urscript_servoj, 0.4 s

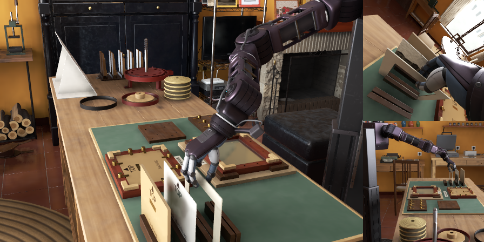R joints 53 50 -64 65 34 -63 75, 577 -429 147, 0 0 -100, 64 -77 0, 17, tips 13 24 104, 20 54 106, 5 54 105, -8 34 56, -18 33 51. Torso joints 852. Base. Camera 1303 -231 568, -89 -30 -35, -33 94 2
servoj([0.9263, 0.8760, -1.1113, 1.1303, 0.5959, -1.1047, 1.3015])
rq_move(202)
set_thumb([0.013, 0.024, 0.104])
set_index([0.020, 0.054, 0.106])
set_middle([0.005, 0.054, 0.105])
set_ring([-0.008, 0.034, 0.056])
set_little([-0.018, 0.033, 0.051])
set_torso([0.852])
set_base([0.000, 0.000, 0.0000])

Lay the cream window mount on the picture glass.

servoj([0.9236, 0.8688, -1.1116, 1.1197, 0.5922, -1.0970, 1.3029])
rq_move(231)
set_thumb([0.013, 0.029, 0.104])
set_index([0.020, 0.048, 0.106])
set_middle([0.005, 0.050, 0.105])
set_base([0.000, 0.000, 0.0003])
